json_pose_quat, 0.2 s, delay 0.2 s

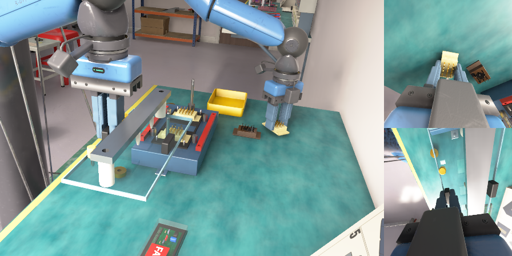R 322 -249 162, 0 0 -100, 100 3 0, 11. L 594 189 24, 0 0 -100, -74 -67 0, 35. Base. Camera 565 -693 425, -21 87 -45, 96 26 6
{"right": {"position": [0.322, -0.249, 0.162], "rotation": [0.001, 0.698, 0.716, -0.002], "gripper": 0.011}, "left": {"position": [0.594, 0.189, 0.024], "rotation": [0.000, -0.914, 0.406, 0.000], "gripper": 0.035}, "base": [0.000, 0.000, 0.000]}

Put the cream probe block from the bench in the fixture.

{"right": {"position": [0.321, -0.249, 0.164], "rotation": [0.003, 0.698, 0.716, 0.001], "gripper": 0.000}, "left": {"position": [0.551, 0.161, 0.064], "rotation": [0.000, -0.948, 0.319, -0.001], "gripper": 0.000}}
